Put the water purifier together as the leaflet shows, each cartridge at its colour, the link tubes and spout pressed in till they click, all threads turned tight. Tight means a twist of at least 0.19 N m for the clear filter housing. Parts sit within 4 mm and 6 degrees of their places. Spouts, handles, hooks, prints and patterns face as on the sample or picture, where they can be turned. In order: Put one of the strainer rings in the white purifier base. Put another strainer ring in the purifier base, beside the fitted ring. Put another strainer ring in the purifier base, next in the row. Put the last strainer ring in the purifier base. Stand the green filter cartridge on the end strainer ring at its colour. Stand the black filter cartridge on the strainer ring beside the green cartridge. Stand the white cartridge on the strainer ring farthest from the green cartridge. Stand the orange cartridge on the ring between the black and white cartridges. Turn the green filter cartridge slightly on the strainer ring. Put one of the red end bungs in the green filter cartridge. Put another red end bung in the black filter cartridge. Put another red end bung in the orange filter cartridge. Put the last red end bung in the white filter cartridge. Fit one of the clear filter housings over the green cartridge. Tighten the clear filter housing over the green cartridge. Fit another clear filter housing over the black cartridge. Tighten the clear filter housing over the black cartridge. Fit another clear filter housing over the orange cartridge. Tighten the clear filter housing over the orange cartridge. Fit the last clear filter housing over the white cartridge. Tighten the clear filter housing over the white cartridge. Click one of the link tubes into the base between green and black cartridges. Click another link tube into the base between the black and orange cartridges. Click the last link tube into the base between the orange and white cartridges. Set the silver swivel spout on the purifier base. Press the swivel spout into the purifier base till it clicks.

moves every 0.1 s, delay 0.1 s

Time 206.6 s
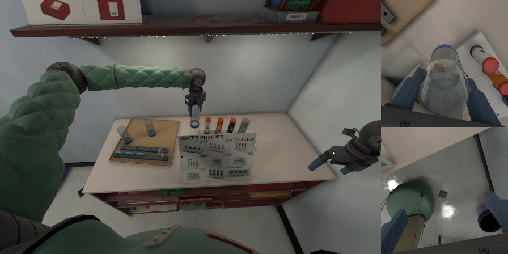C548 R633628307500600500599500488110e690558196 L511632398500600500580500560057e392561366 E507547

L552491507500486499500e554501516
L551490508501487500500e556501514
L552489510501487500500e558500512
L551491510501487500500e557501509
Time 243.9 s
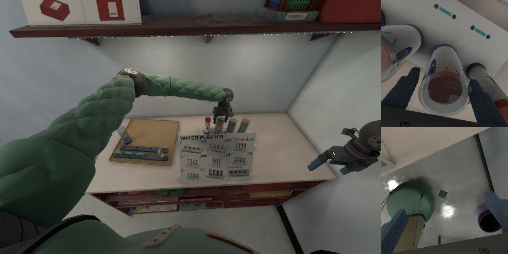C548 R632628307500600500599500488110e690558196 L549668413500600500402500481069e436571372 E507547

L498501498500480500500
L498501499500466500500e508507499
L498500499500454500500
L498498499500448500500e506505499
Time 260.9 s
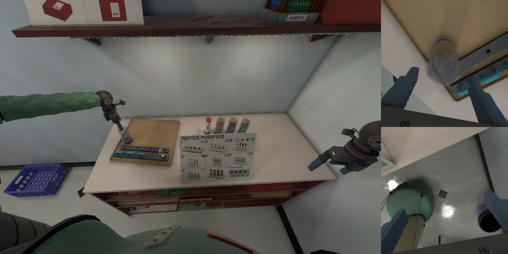C548 R634629308500600500599500488110e692558197 L382662399500600500565500424072e319558302 E507547

L501499499
hold
hold
hold
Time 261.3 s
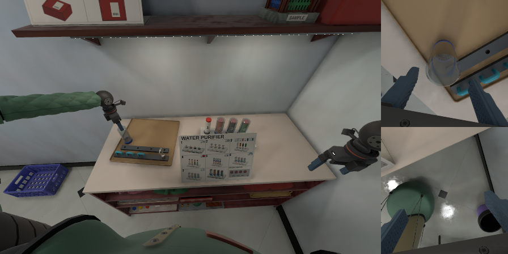C548 R634629308500600500599500488110e692558196 L383663399500600500565500424072e319558301 E507547

L500509499
L500520500
L500527500
L500526500
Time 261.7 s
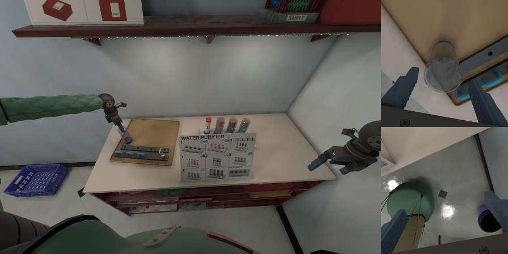C548 R634629308500600500599500488110e692558197 L383670400500600500565500424072e320560304 E507547

L500522499
L500517498e507503512
L500509498e505500509
Le503502505
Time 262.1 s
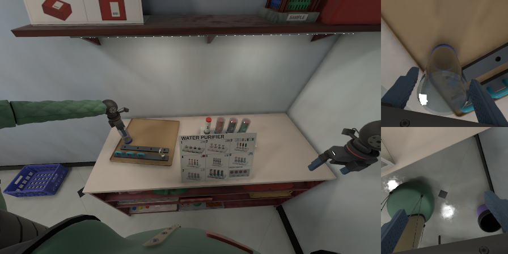C548 R634628308500600500599500488110e692558196 L383677399500600500564500424072e322561306 E507547

hold
hold
L500499499500500500470
hold
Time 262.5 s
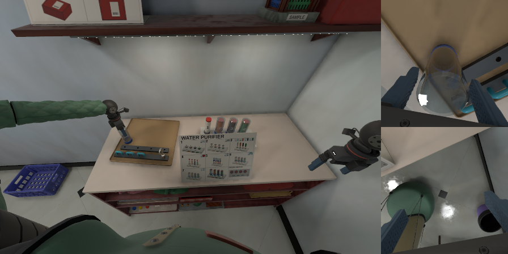C548 R634628308500600500599500488110e691558196 L383677400500600500565500424072e322561306 E507547

hold
hold
hold
hold
hold
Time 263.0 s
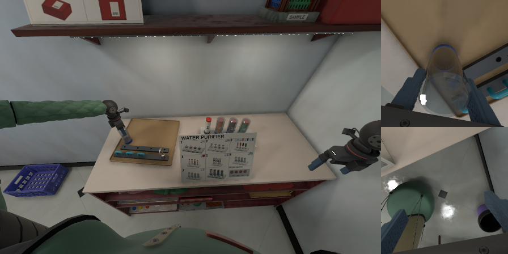C548 R634628308500600500599500488110e691558196 L383677399500600500565500424056e322561306 E507547

hold
L502484498500497500500
L506470497500494500500
L516464493500489500500
L527465488500485500500
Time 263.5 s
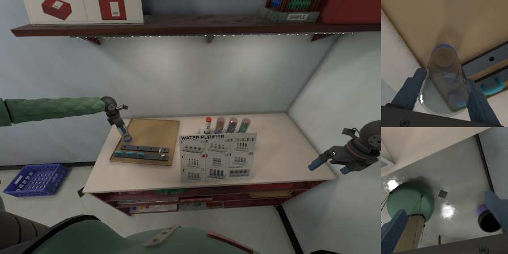C548 R634628308500600500599500488110e692558196 L386668398500600500571500430056e320559304 E507547

L535471485500483500500e505493509
L541478484500481500500
L546483482500481500500
L548485481500482500500
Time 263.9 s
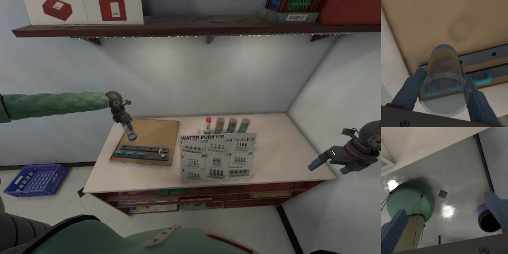C548 R634629308500600500599500488110e691558197 L403659392500600500588500452056e321557307 E507547

L550485482500482500500e514499523
L551485483499482499500e518497528
L551485486500482499500e520497530
L551485488500482500500
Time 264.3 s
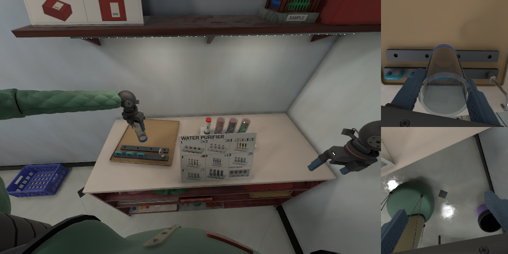C548 R634628308500600500599500488110e691558196 L425652385500600500597500477056e327556316 E507547

L552484491500481500500
L553484494500481499500
L553485497500481499500e533498538
L553485499500481500500
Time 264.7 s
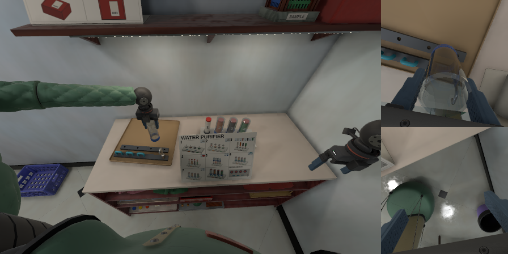C548 R634628308500600500599500488110e691558196 L448646382500600500600500505056e338555330 E507547

L551484502500481500500
L550485505500481499500
L549485508500481499500e542498535
L550484511500481500500e544495535
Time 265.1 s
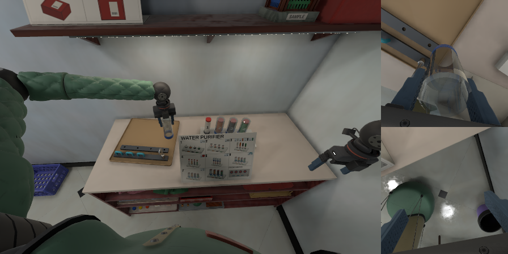C548 R633628308500600500599500488110e691558196 L470640385500600500594500533056e354555344 E507547

L550484513500481500500e546498533
L549485516501481500500e546500530
L549485519501481499500e547499528
L547485521500482499500e548498526
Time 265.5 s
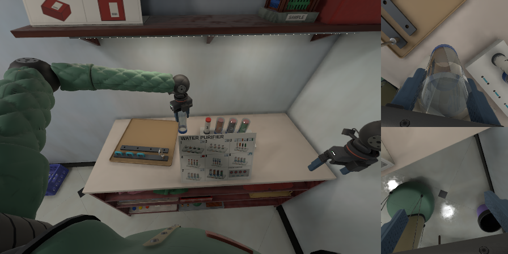C548 R633629308500600500599500488110e690558196 L491635392500600500581501558056e372554357 E507547

L546484524500482500500
L545485525501482500500
L544485526501483500500
L542487526501483499500e551498518
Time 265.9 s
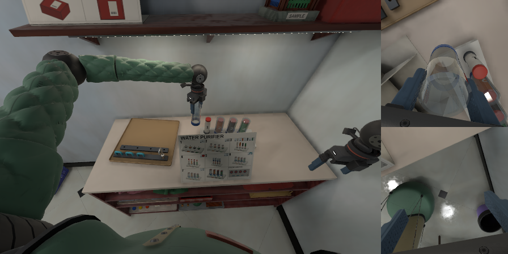C548 R633628307500600500599500488110e690558195 L512628403499600499563501578056e392552366 E507547

L539491525501482499500
L532497521501482500500
L524508516500484500500
L516515511501488499500
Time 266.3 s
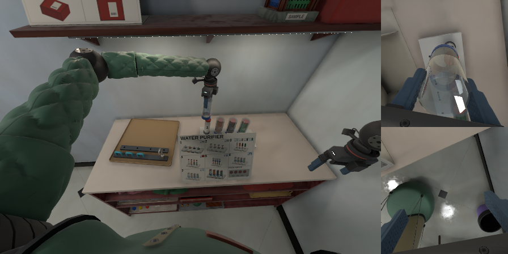C548 R632629307500600500599500488110e690558196 L526628413499600499540501592056e408553370 E507547

L506511505501494499500
L500502501
L498498498500500500500
hold
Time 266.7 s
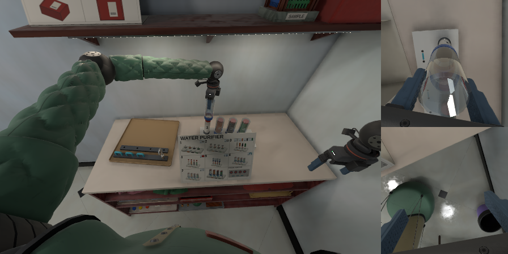C548 R632628307500600500599500488110e690558195 L528632414500600500535500594056e410555371 E507547

hold
hold
L499499500
L498499500
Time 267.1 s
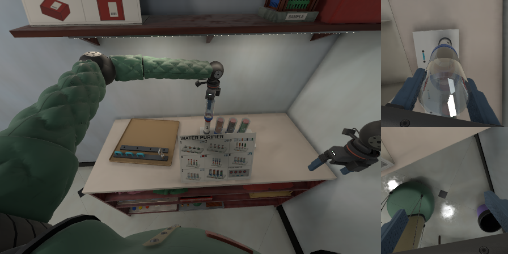C548 R632628307500600500599500488110e690558195 L529632414500600500535500594056e410555371 E507547

hold
hold
hold
hold
L499506499
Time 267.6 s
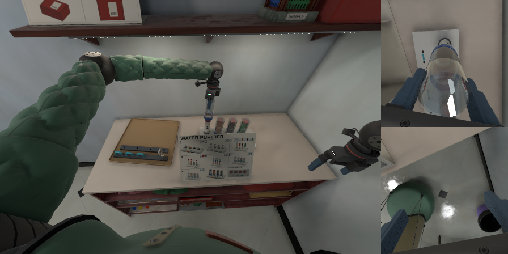C548 R632628307500600500599500488110e690558195 L528632414500600500535500594056e410555371 E507547

L499515499
L498523499e509514501
L498527500e510515501
L499530500e511517501
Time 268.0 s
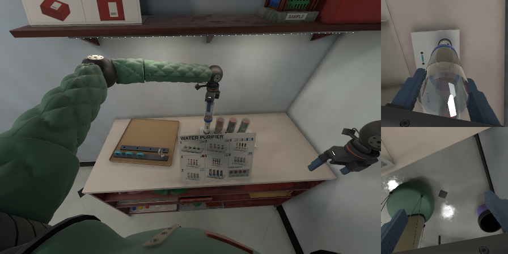C548 R632629307500600500599500488110e690558196 L528640414500600500535500594056e411560371 E507547

L499533498e513522501
L499535498e512523500
L499534499e513521500
L498532499
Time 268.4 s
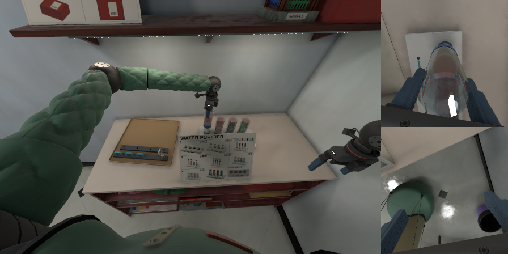C548 R632628307500600500599500488110e690558195 L528655414500600500535500594056e414568371 E507547

L498527499
L498519499
L499511499
L500507499
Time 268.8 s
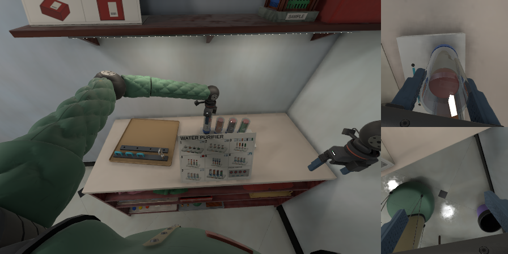C548 R632628307500600500599500488110e690558195 L528666414500600500535500594056e415573370 E507547

L499507498
L499504498
hold
hold
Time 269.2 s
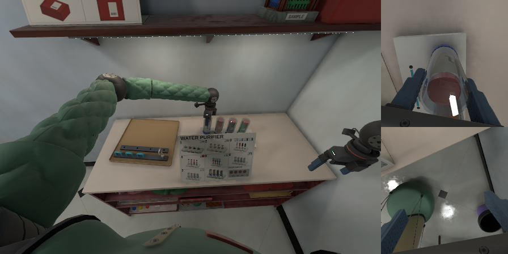C548 R632628307500600500599500488110e690558196 L528668414500600500535500594056e415574370 E507547

L499501499500512500500
L499501499500527500500e508501501
L498501499500541500500
L498501499500551500500e509498502
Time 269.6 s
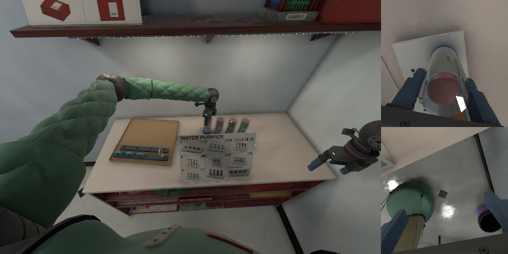C548 R632629308500600500599500488110e690558196 L528668414500600500558500582056e415574370 E507547

L498501499500555500500
L498501499500556500500e509498502
L498501499500556500500
L498501499500555500500e510500502
